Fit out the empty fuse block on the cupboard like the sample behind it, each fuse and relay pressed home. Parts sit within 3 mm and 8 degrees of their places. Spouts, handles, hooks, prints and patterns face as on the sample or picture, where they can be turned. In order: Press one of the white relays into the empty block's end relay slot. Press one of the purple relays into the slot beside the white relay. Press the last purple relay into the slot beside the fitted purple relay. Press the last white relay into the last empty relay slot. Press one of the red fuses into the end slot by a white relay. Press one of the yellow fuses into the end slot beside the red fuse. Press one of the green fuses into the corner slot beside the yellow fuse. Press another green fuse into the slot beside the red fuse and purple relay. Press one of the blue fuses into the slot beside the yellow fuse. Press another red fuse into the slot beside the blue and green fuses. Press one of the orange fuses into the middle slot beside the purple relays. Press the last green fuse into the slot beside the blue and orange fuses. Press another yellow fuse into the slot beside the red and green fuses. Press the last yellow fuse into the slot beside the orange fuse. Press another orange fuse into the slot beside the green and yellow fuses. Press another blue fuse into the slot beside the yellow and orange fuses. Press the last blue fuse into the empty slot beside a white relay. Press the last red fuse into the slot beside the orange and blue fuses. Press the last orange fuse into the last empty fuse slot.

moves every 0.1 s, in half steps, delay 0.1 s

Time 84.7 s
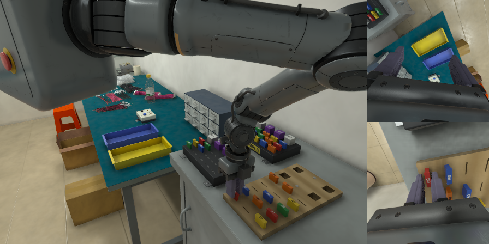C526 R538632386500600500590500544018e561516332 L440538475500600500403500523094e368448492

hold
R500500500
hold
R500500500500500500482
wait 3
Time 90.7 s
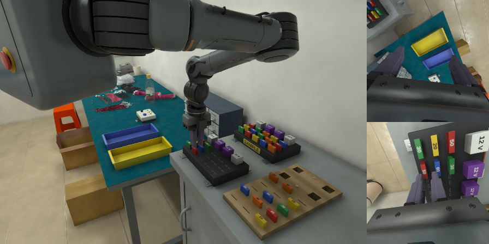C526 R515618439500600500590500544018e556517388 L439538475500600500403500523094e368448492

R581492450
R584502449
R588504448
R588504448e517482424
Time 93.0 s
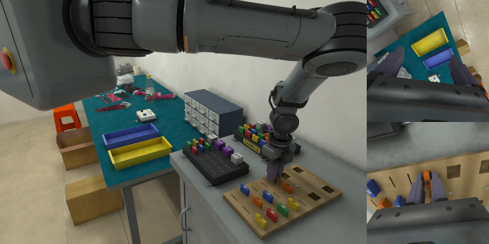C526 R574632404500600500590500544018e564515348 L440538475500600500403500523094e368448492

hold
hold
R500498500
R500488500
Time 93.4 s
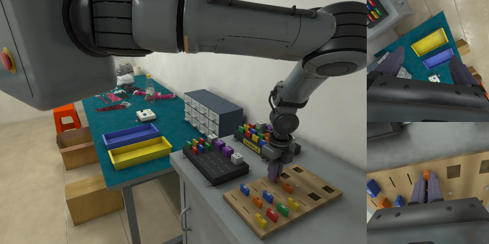C526 R574632404500600500590500544009e564515348 L440538475500600500403500523094e368448492

R500476502
R499462502500504500500
R493452504500512502500
R484450512500526500500
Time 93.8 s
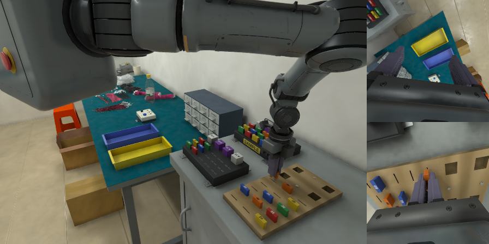C526 R574624404500600500591500541009e564512344 L440538475500600500403500523094e368448492

R472456521500542500500
R463468527500560500500
R458480531498574500500
R455488534500586502500e502502526
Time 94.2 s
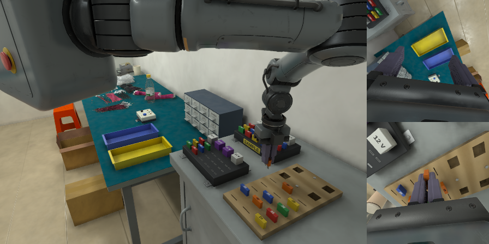C526 R566617410500600500600500498009e564511346 L440538475500600500403500523094e368448492

R455492535500596500500
R455496534500598500500
R453498536500598500500
R455498535500598500500
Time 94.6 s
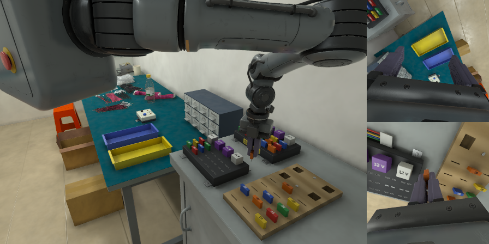C526 R556615417500600500573500432009e564514352 L440538475500600500403500523094e368448492

R455498535500598500500
R453498534500598500500e497510540
R453496534500598502500
R455496535500600500500
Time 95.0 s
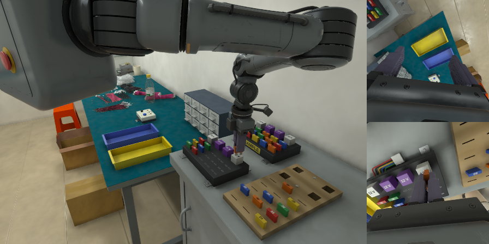C526 R546615425500600500507500400009e563517360 L440538475500600500403500523094e368448492

R455498534500600500500e494506545
R453498536500596500500e493500549
R455498535500594500500e492496551
R455508534500584502500e489498550
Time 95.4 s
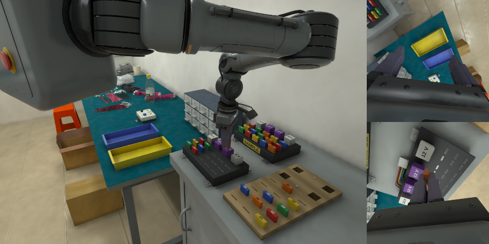C526 R535614433500600500438500422009e562518371 L440538475500600500403500523094e368448492

R460518530500568502500e486510546
R471528523500550500500
R479536513500536500500
R489530507500520500500
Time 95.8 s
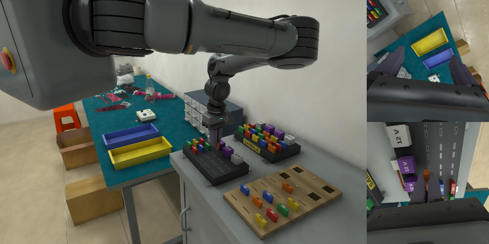C526 R528620438500600500412500453009e559522379 L440538475500600500403500523094e368448492

R499520502
R502508500500502500500
R500502500
R500500500
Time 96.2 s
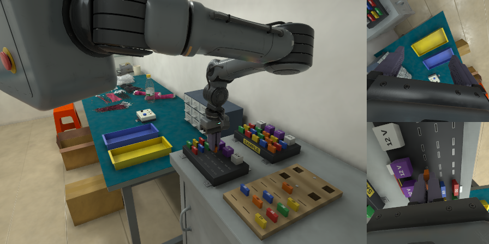C526 R528623438500600500410500456009e558523379 L440538475500600500403500523094e368448492

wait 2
R500502500
R500504500
R500508500
R500512500
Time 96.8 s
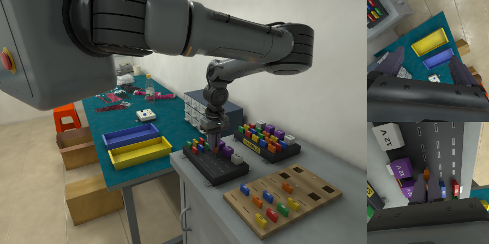C526 R528623438500600500410500456009e558524379 L440538475500600500403500523094e368448492

R500518500
R500524500
R500528500
R500526500
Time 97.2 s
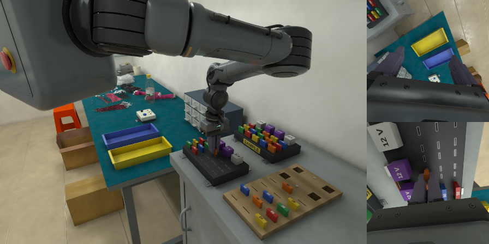C526 R528626438500600500410499456009e558525380 L440538475500600500403500523094e368448492

R500526498
hold
R500508498
R500500498
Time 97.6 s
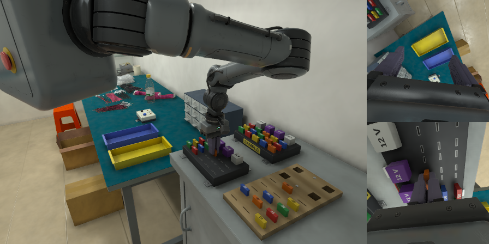C526 R528627438500600500410500456009e558526380 L440538475500600500403500523094e368448492

R500498500
hold
hold
R500498500500500500510
R500498500500500500509
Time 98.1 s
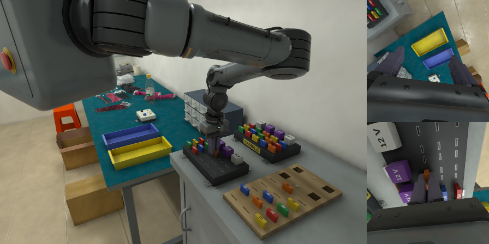C526 R528627438500600500410500456009e558526380 L440538475500600500403500523094e368448492

hold
hold
R500498500
R500488500
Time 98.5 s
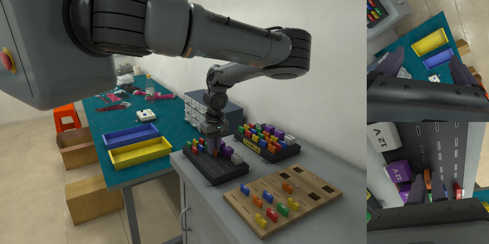C526 R528627438500600500410500456018e558526380 L440538475500600500403500523094e368448492

R501476498
R507464488
R516458473
R531466449
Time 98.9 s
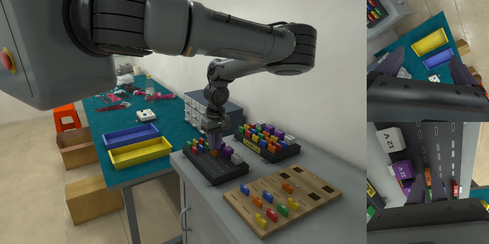C526 R530620436500600500410500456018e560522375 L440538475500600500403500523094e368448492

R544482426e522474419
R548496410
R550502410
R552504407
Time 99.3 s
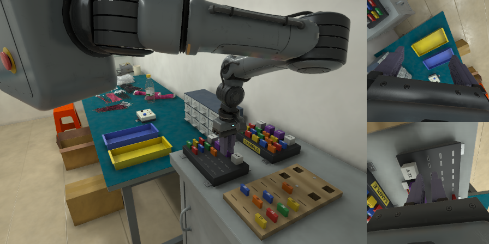C526 R540617417500600500410500456018e564518355 L440538475500600500403500523094e368448492

R554504409
R554504409
R552504409
R552504409
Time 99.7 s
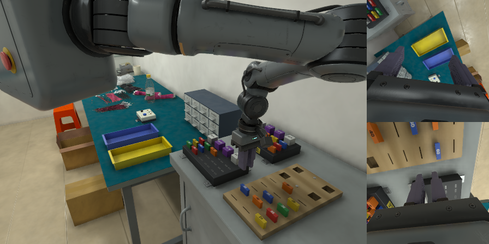C526 R551618400500600500410500456018e563516338 L440538475500600500403500523094e368448492

R552504409
R554506409
R553510411
R544522426
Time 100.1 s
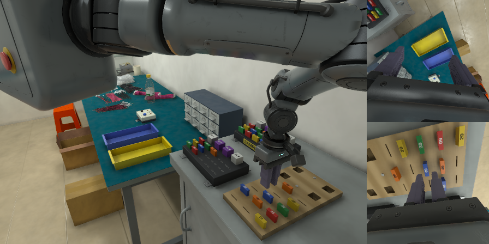C526 R564620377500600500410500456018e555512315 L440538475500600500403500523094e368448492

R532536445
R517548469
R507550488
R501538498
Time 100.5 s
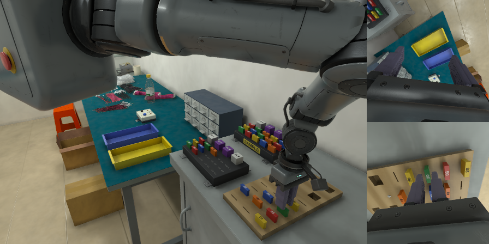C526 R569629369500600500410500456018e554513314 L440538475500600500403500523094e368448492

R500520500
R500508502
hold
hold
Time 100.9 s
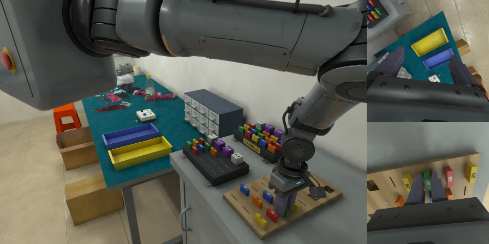C526 R569632369500600500410500456018e555514315 L440538475500600500403500523094e368448492

hold
R500500500500500500482
hold
hold
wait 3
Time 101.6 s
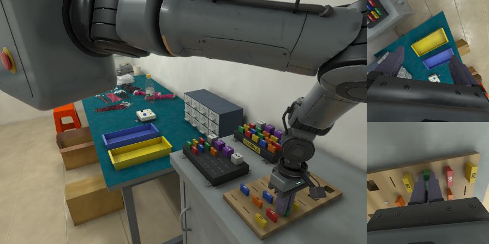C526 R569632369500600500410500456009e555514315 L440538475500600500403500523094e368448492

R500494500
R500484498
R497464503
R494444510
R484438527
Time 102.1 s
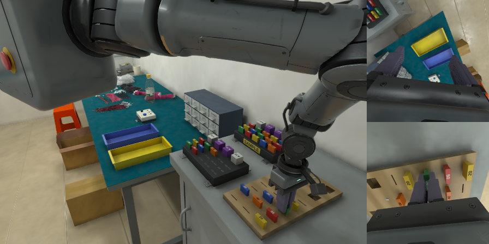C526 R568626370500600500410500456009e554512312 L440538475500600500403500523094e368448492

R466446547
R450464567e522498540
R443482580e531500562
R442492584e532508573
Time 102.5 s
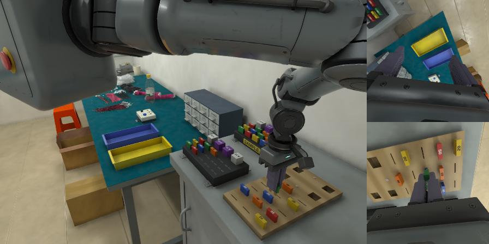C526 R561617379500600500410500456009e556511315 L440538475500600500403500523094e368448492

R440498584
R440498584
R440496584
R440496582
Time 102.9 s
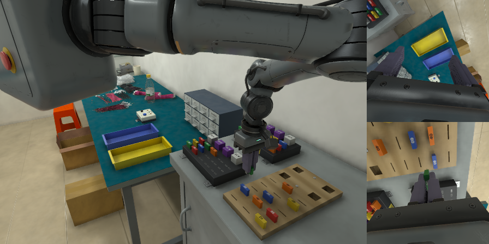C526 R547615400500600500410500456009e563515339 L440538475500600500403500523094e368448492

R440496584e508514603
R440496584e504508602
R440496584e496508604
R442502582
